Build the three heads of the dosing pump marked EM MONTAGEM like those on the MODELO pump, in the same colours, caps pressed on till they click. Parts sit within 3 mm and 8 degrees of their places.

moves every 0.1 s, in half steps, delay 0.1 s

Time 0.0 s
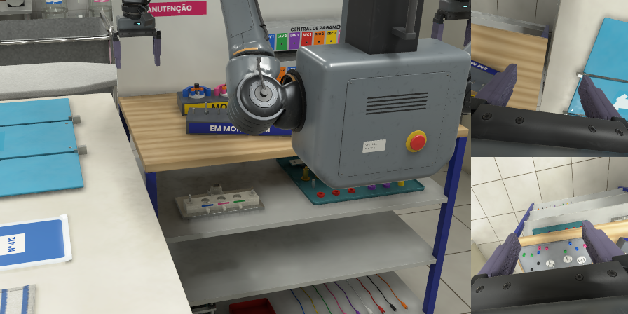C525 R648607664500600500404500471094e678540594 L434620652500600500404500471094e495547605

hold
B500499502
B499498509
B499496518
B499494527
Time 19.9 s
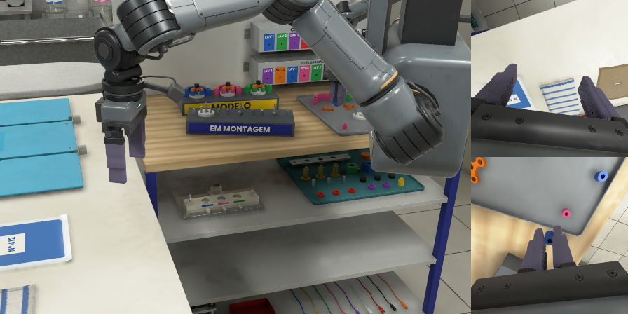C525 R580670729500600500571500430015e634562699 L452620494500600500483500401094e521547528

R395476492500510500500
R393482492500508500500
R391488493500508502500
R392494490500508502500
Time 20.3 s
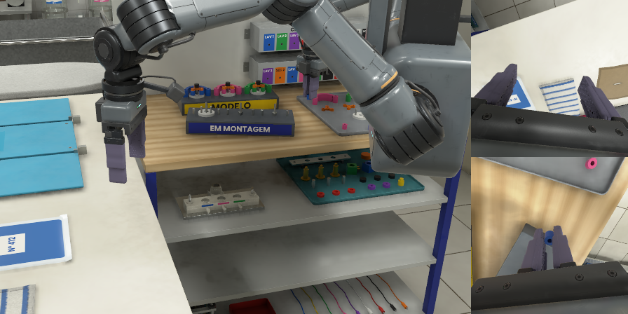C525 R559666728501600500567500426015e624566707 L452620494500600500483500401094e521547528

R397496491500508500500
R401498492500508500500
R405498493500508502500e412492502
R403500494500508502500e403470486
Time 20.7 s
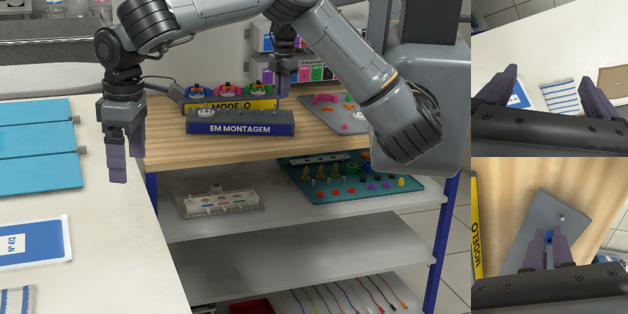C525 R534665726501600500561500421015e601573714 L452620494500600500483500401094e521547528

R395500492500508502500
R390500489500508502500
R390500489500508502500
R390500491500508500500
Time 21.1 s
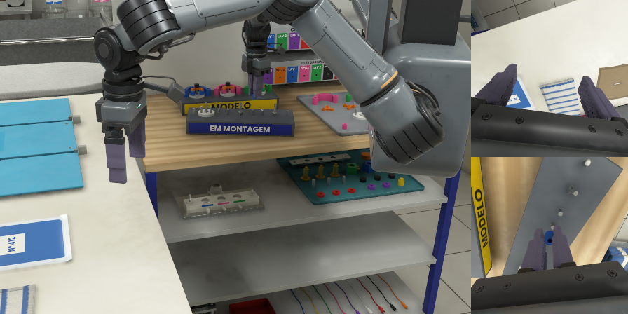C525 R511665724500600500556500417015e577569708 L452620494500600500483500401094e521547528

R390500491500508500500
R390500491500508502500
R395500492500506502500
R409500492500504502500
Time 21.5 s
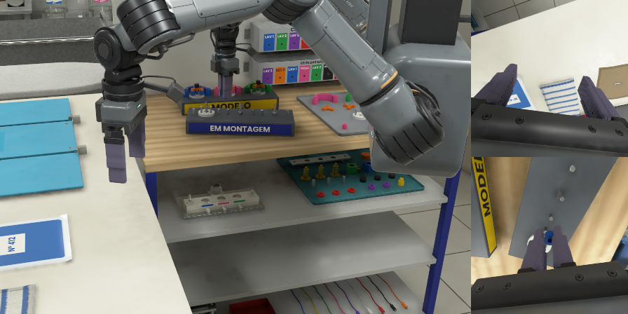C525 R487665722500600500550500414015e553572697 L452620494500600500483500401094e521547528

R434500494500504500500
R462500497
R485500500
R499500502500500502500
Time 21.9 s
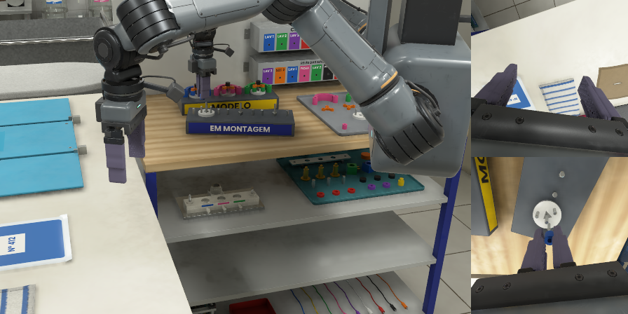C525 R474665721500600500549500413015e544576691 L452620494500600500483500401094e521547528

R500498502
hold
hold
R500514500
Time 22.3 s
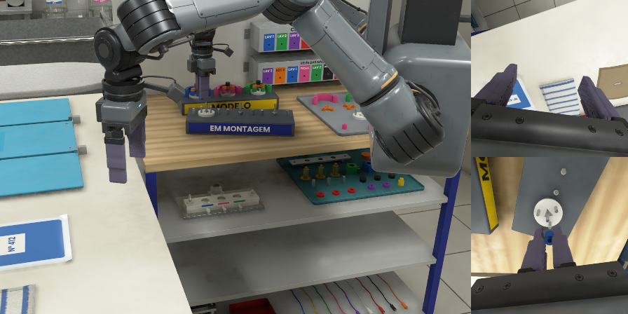C525 R474665721500600500548500413015e544576691 L452620494500600500483500401094e521547528

R502528500
R502532500
R500526500
R500524500
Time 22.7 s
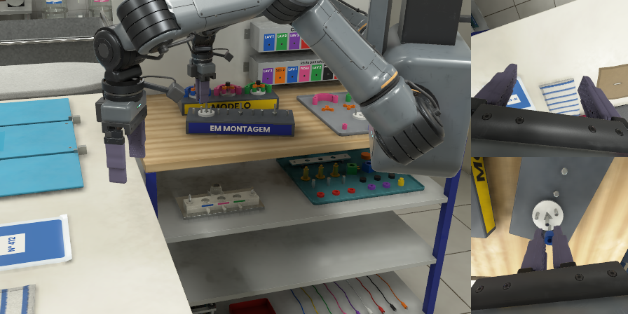C525 R474671721500600500549500413015e544578692 L452620494500600500483500401094e521547528

R500524500
R502526500
R500524500500500500510
R500514500500500500506
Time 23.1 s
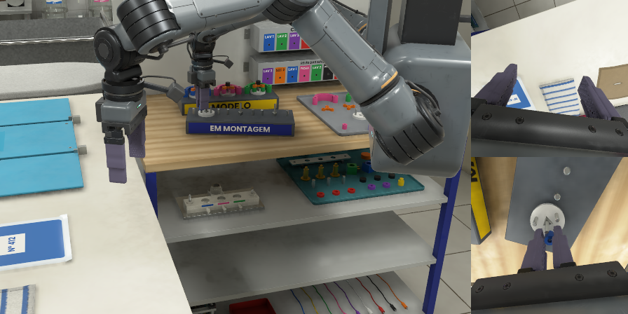C525 R475675721500600500548500412015e543581693 L452620494500600500483500401094e521547528

hold
R500500500
hold
hold
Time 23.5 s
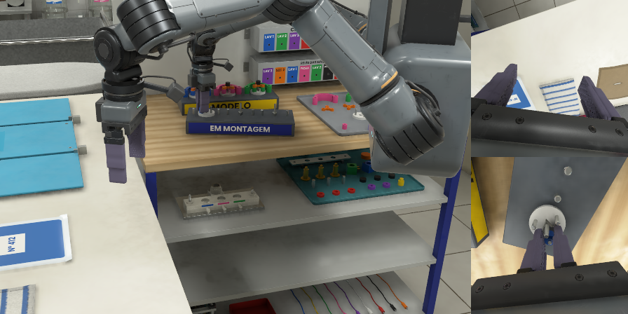C525 R475677721500600500548500412021e543582693 L452620494500600500483500401094e521547528

hold
hold
R500482500
R502462500
R513440501500496500500
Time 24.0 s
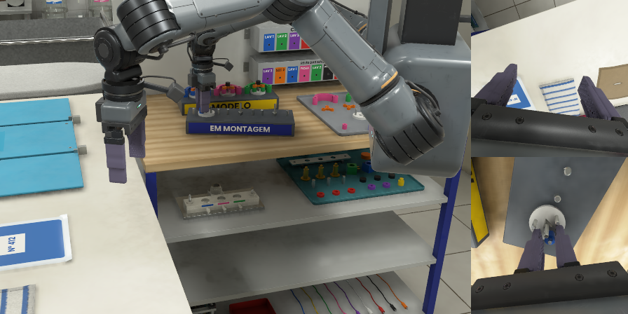C525 R475674721500600500548500412021e544579693 L452620494500600500483500401094e521547528

R532434502500492500506
R565456504500482500500
R598488504500474498500
R612504502500470498500
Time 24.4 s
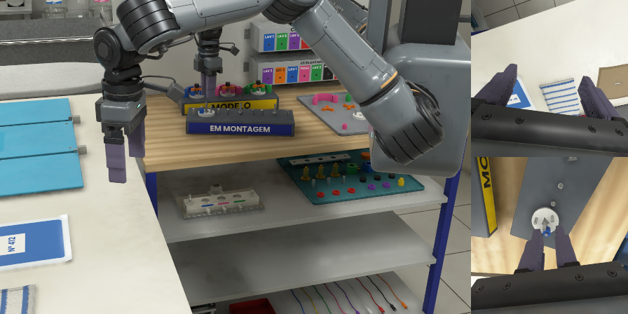C525 R482664721499600500555501416021e552571696 L452620494500600500483500401094e521547528

R610506501500470500500
R608504501500470500500
R610504503500470498500
R610504503500470498500
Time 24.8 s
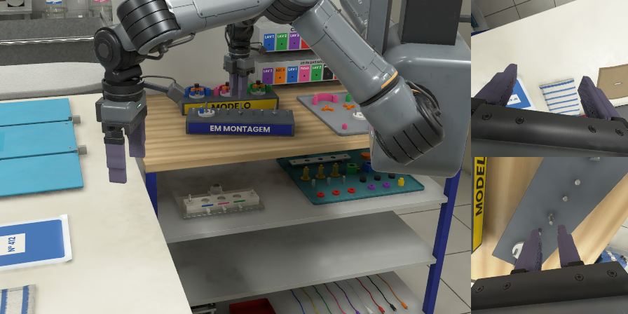C525 R509665722499600500574501433027e581566708 L452620494500600500483500401094e521547528

R610504501500470498500
R608504501500470498500
R608504503500470500500e604506504
R608504503500470500500e600492489
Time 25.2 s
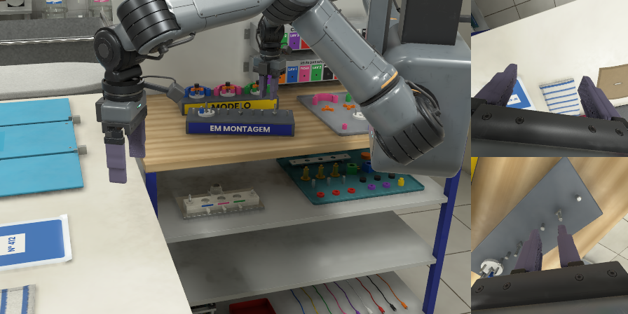C525 R533666722500600500588500452027e605569712 L452620494500600500483500401094e521547528

R610504503500470498500e591476475
R610508503500470498500e581466463
R608510503500470500500
R608516503500470500500
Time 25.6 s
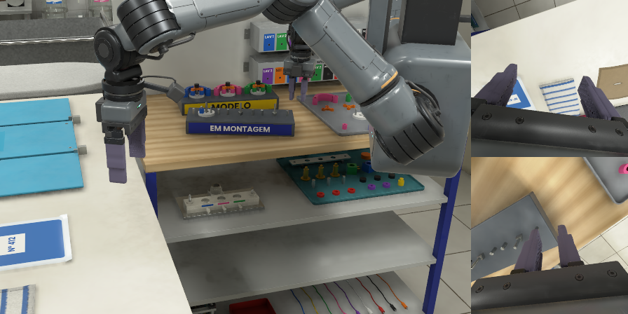C525 R557667722499600500597500474027e624562704 L452620494500600500483500401094e521547528

R608520503500470498500
R608526501500470498500
R606528502500470500500
R606528504500470500500
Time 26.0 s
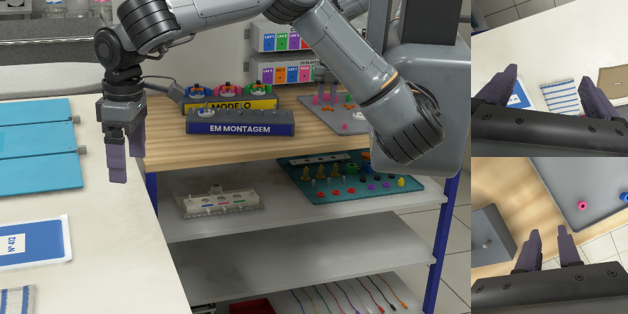C525 R581672723500600500600500497027e637557694 L452620494500600500483500401094e521547528

R606528504500470500500
R604528502500474500500
R598528502502478500500
R577522501501484498500
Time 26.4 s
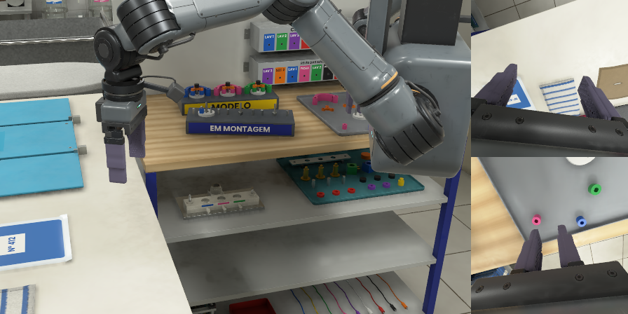C525 R604679723499600500598501518027e644555686 L452620494500600500483500401094e521547528

R550514502500490498500
R523506502
R506502500500500500500
R500500500
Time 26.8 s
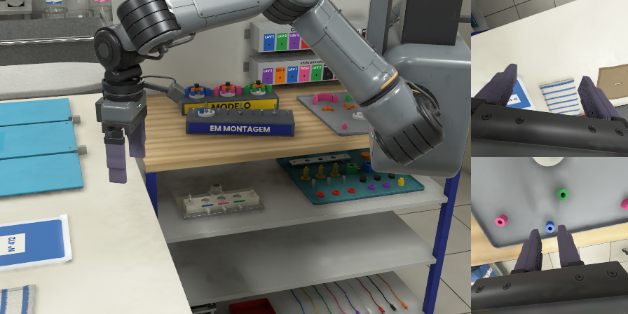C525 R614681723500600500597500525027e645554685 L452620494500600500483500401094e521547528

hold
R500502500
R500512500
R500524500
R500532500
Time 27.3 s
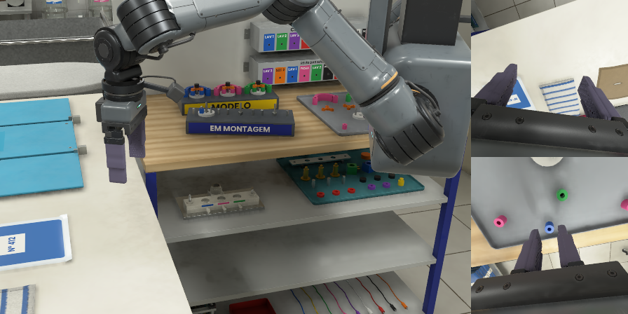C525 R614683723500600500597500524027e645556687 L452620494500600500483500401094e521547528

R500532500
R500528500
R500522500
hold
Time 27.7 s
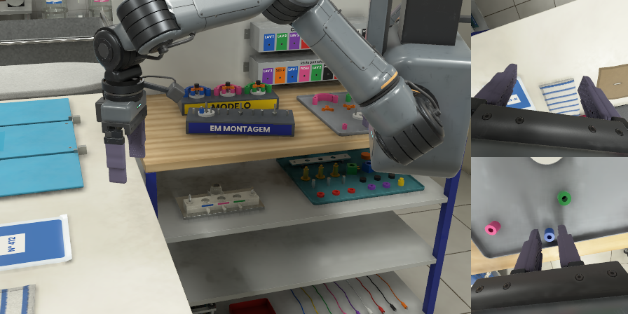C525 R614690723500600500597500524027e645560691 L452620494500600500483500401094e521547528

R500502500
R500500500500500500485
hold
hold
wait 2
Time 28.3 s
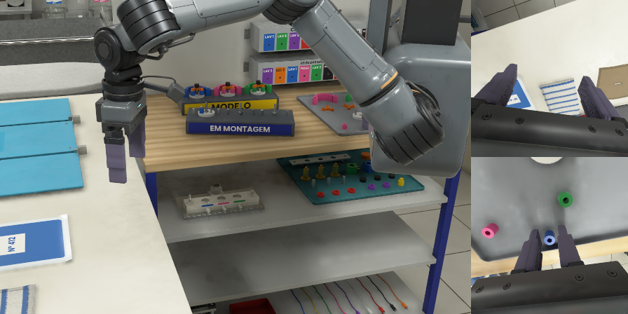C525 R614691723500600500597500524023e645560691 L452620494500600500483500401094e521547528

hold
hold
R500500500500500500496
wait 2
R500480500
R496458501
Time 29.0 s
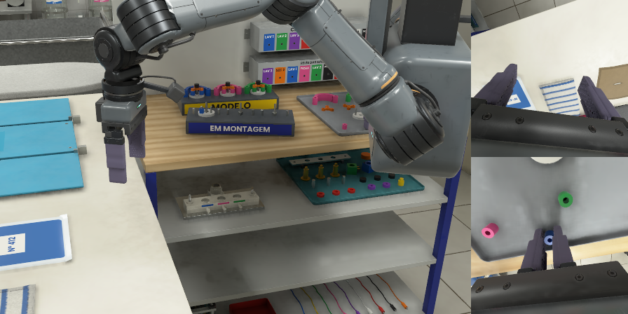C525 R614689723500600500597500524015e645559690 L452620494500600500483500401094e521547528

R479438499500496500500
R456428499500492500500
R425442499500488500500
R401462499500484500500
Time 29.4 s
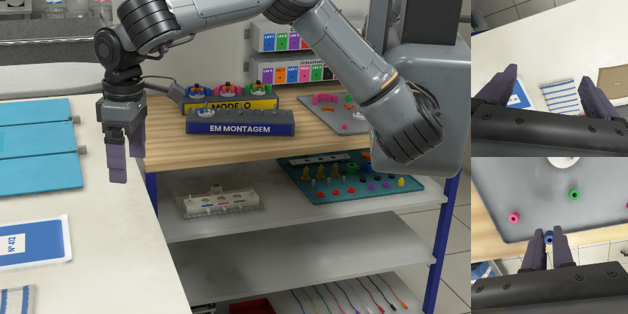C525 R604675723500600500596500530015e642552685 L452620494500600500483500401094e521547528

R390474497500480500500e464510538
R390476497498480500500e475530548
R392476499498480500500e469532549
R392474499500480500500
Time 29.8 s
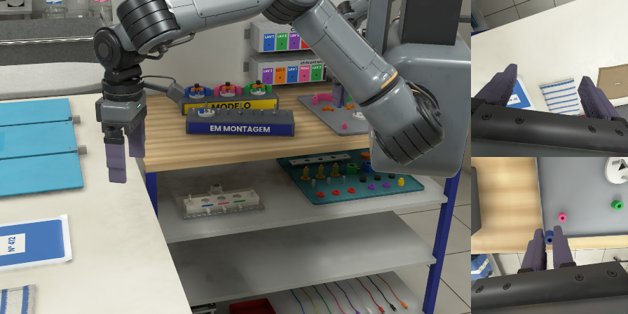C525 R580670723500600500590500544015e635556694 L452620494500600500483500401094e521548528

R390478497500480500500
R388484498500480502500
R388490498500480502500
R390492497500480500500
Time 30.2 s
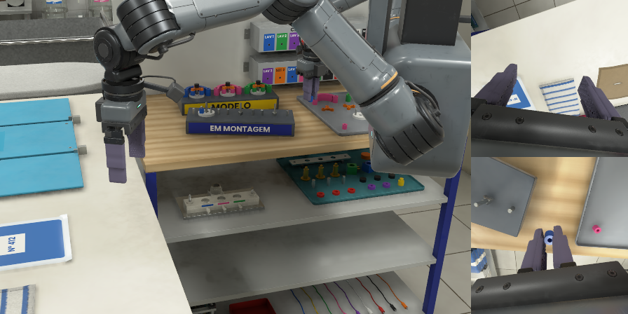C525 R556666722500600500582500557015e620561704 L452620494500600500483500401094e521548528

R388496498500480500500
R386498498500482502500e402512519
R388498498500482502500
R388500498500480502500
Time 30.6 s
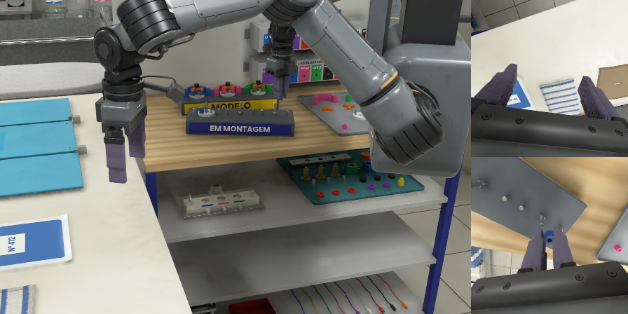C525 R531665722500600500573500568015e598564709 L452620494500600500483500401094e521547528

R388500498500480500500
R388500498500480500500
R387500496500480502500
R390500497500480502500
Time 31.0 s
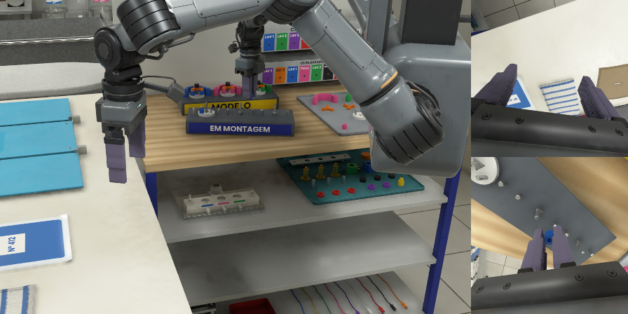C525 R506665721501600500562500578015e573563703 L452620494500600500483500401094e521547528

R390500499500482502500e399520460
R394500498500484502500e406534464
R417500497500490502500
R446500497500494500500
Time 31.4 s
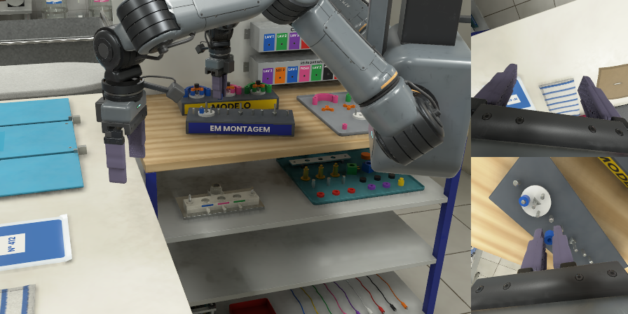C525 R484665721500600500552500585015e553569695 L452620494500600500483500401094e521547528

R475500500
R494500501
hold
hold
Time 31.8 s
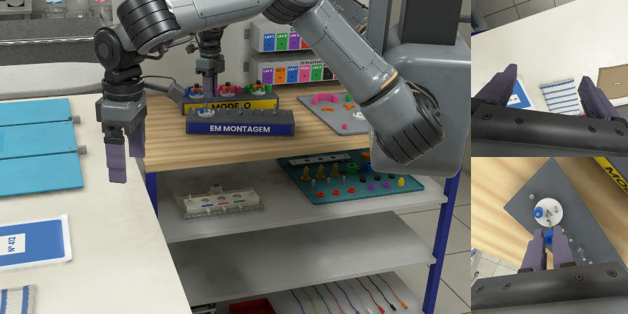C525 R481665721500600500551500586015e550570693 L452620494500600500483500401094e521547528

hold
hold
R502514500
R502528500
R502532500
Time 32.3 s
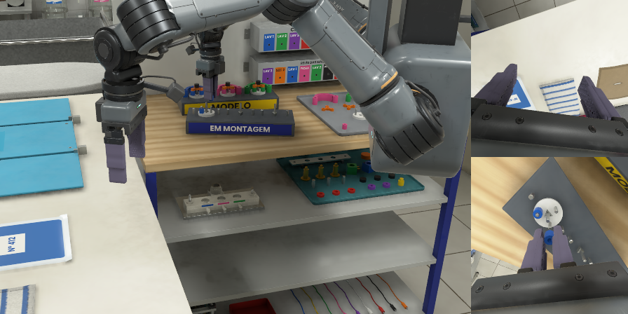C525 R481668721501600500551500586015e550571694 L452620494500600500483500401094e521547528

R500526500500500502500
R500524500
R500524500
R500526500
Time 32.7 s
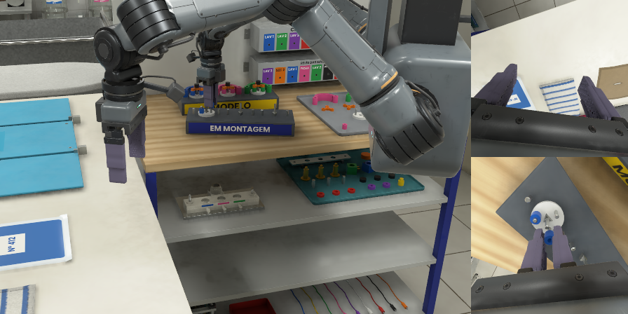C525 R481673721500600500551500586015e549573695 L452620494500600500483500401094e521547528

R500524500500500500510
R500514500500500500506
hold
hold
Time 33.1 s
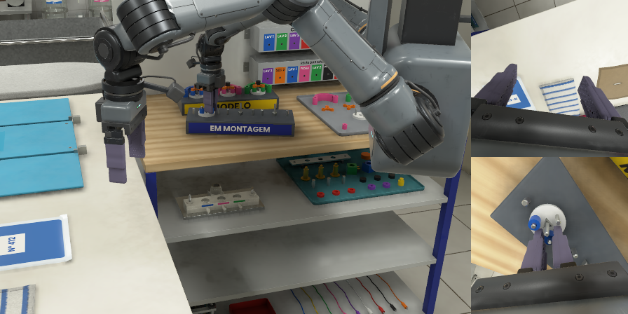C525 R481677721500600500551500586025e549576695 L452620494500600500483500401094e521547528

hold
hold
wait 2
R500482500
R502462501
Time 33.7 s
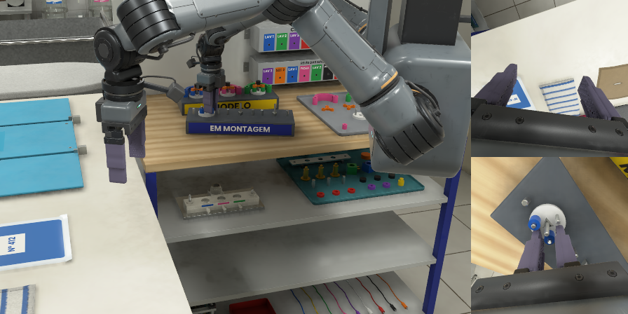C525 R481676721500600500551500586021e549575695 L452620494500600500483500401094e521547528

R513442503500502500500
R532434504500506500506
R567456510500512500500
R594488513500516498500
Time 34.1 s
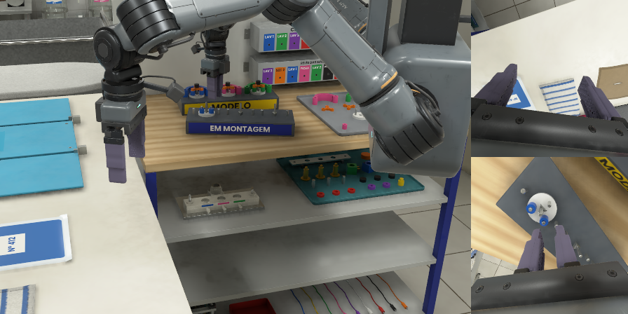C525 R489664722499600500556500583021e558567697 L452620494500600500483500401094e521547528

R609504513500518498500e598494551
R609506513500520500500
R609506515500520500500
R609504515500518498500
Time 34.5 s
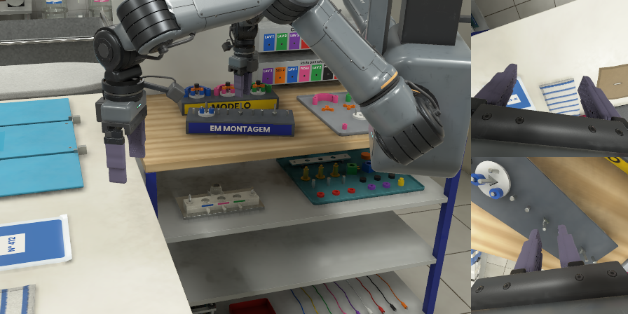C525 R510665725499600500566500575027e576566706 L452620494500600500483500401094e521547528

R609504513500518498500
R607504514500520498500e604518519
R605506514500520498500e597508506
R605504514500518498500e591498493
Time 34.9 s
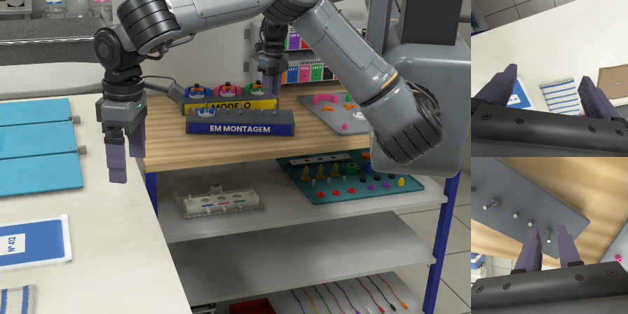C525 R537666728500600500577500564027e605570712 L452620494500600500483500401094e521547528

R605504514500518500500e588486481
R607506514502520500500
R609508513500520498500
R609510515500520498500
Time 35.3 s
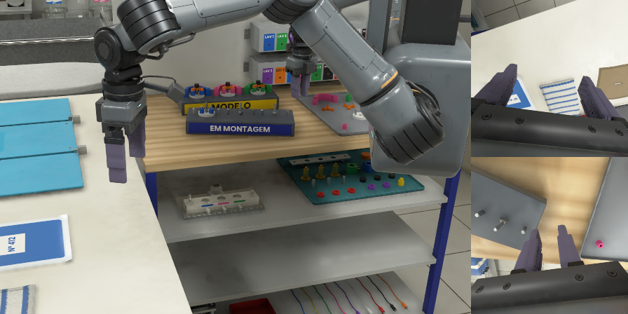C525 R560667731500600500585500552027e623566707 L452620494500600500483500401094e521547528

R609512515500518500500
R609514513500518500500
R607516514500520498500
R607516516500520500500
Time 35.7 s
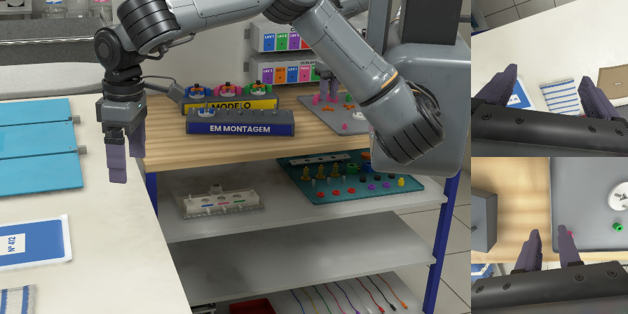C525 R581670733500600500591500541027e634562700 L452620494500600500483500401094e521547528

R607516516500518500500
R607516514500518498500
R607514514500520500500
R607514514502520500500
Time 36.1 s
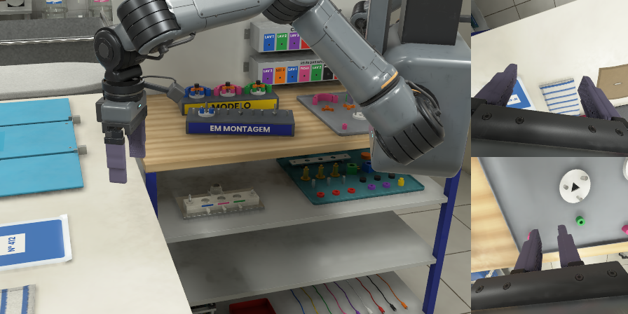C525 R608674737500600500597501525027e646559689 L452620494500600500483500401094e521547528

R607516514502520500500
R605516514500518500500
R607516514500518498500
R607516516500520498500
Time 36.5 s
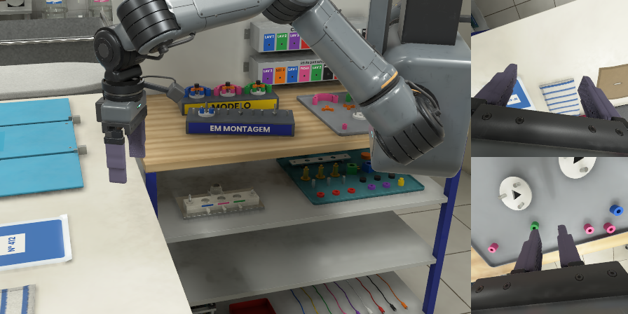C525 R631678740500600500599500510027e652560684 L452620494500600500483500401094e521547528

R605516514500518500500
R602516513502514500500
R579512511502510500500
R553508507
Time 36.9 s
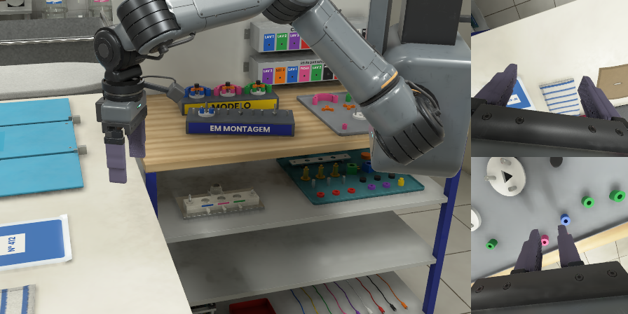C525 R653681743500600500600500499027e656563683 L452620494500600500483500401094e521547528

R526504504500502500500
hold
hold
R500512500
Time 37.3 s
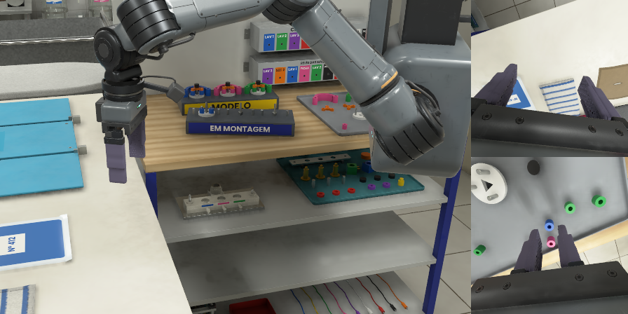C525 R656681743500600500600500498027e657564683 L452620494500600500483500401094e521547528

R500526502
R500532500
R500532500
R500528500
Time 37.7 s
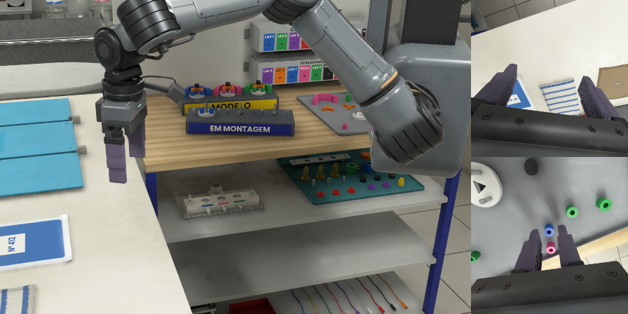C525 R656688743500600500600500498027e657567685 L452620494500600500483500401094e521547528

R500522500
R500512500
hold
hold
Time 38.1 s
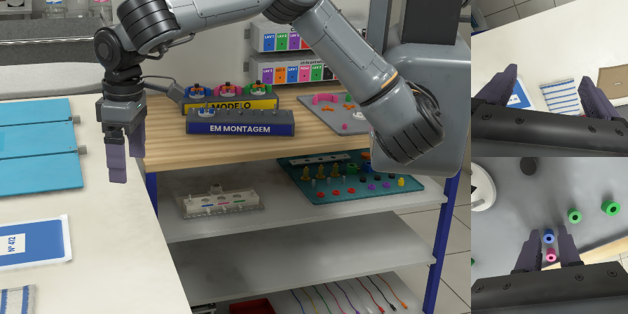C525 R656691743500600500600500498027e657569686 L452620494500600500483500401094e521547528

R500500500500500500485
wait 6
R500500500500500500497
R500500500500500500497
R500500500500500500497
hold
R500496500
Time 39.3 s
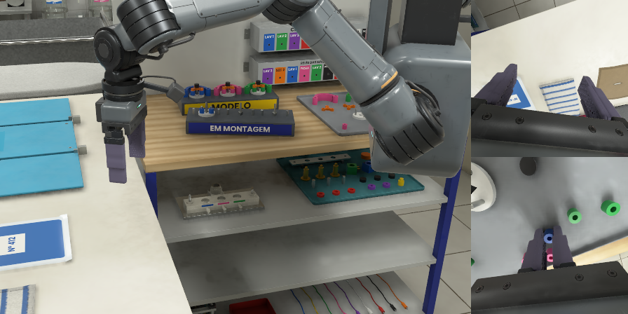C525 R656691743500600500600500498015e657569686 L452620494500600500483500401094e521547528

R500480500
R496462501
R479442499
R455432495
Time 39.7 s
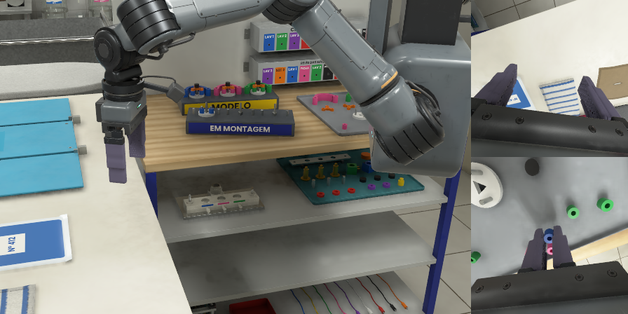C525 R654683743500600500600500498015e656564684 L452620494500600500483500401094e521547528

R426448492
R402474490
R390486491
R390486491e482498517
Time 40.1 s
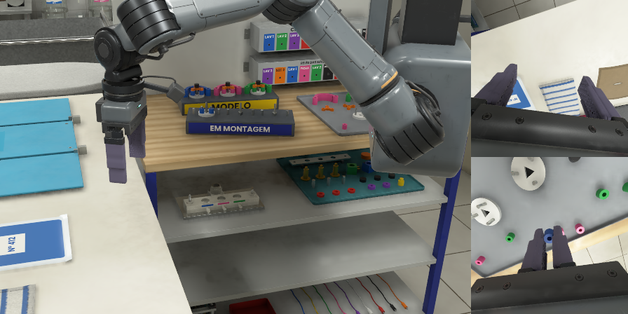C525 R634675741500600500600500498015e652558683 L452620494500600500483500401094e521547528

R392486490e483504521
R394486490
R392486490
R390486491
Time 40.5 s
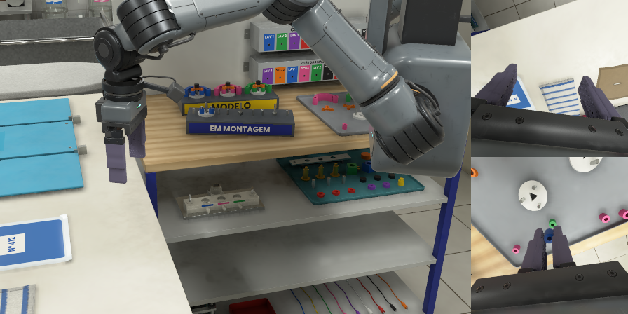C525 R611672739500600500600500498015e647559688 L452620494500600500483500401094e521547528

R392488489
R392486489
R392486490
R392486490
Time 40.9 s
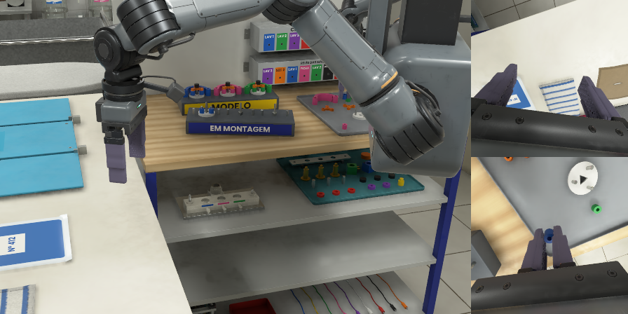C525 R587668737500600500600500498015e638561696 L452620494500600500483500401094e521547528

R392488490
R392488490
R392490490
R392494490
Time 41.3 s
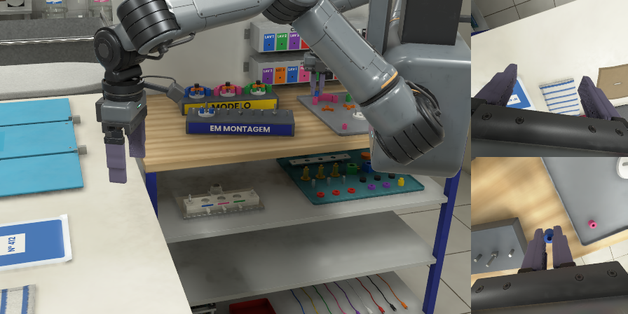C525 R563666735500600500600500498015e625566706 L452620494500600500483500401094e521547528

R390496491
R390496491
R397498491
R402500490
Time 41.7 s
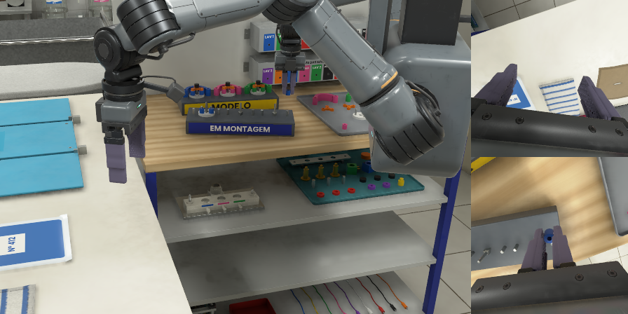C525 R539665733500600500600500498015e607574714 L452620494500600500483500401094e521547528

R400500490e400478490
R394498490e389466477
R388498490
R388500490
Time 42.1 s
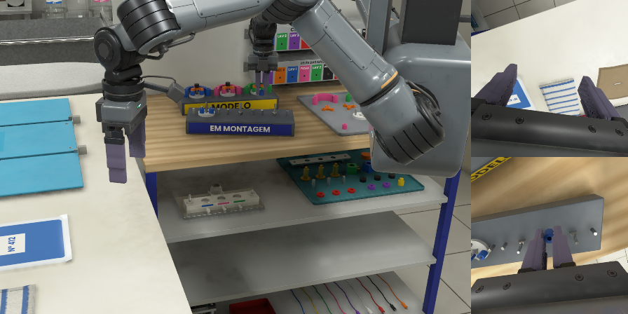C525 R520665731500600500600500498015e590570712 L452620494500600500483500401094e521547528

R390500489
R392500489
R392500489
R392500490
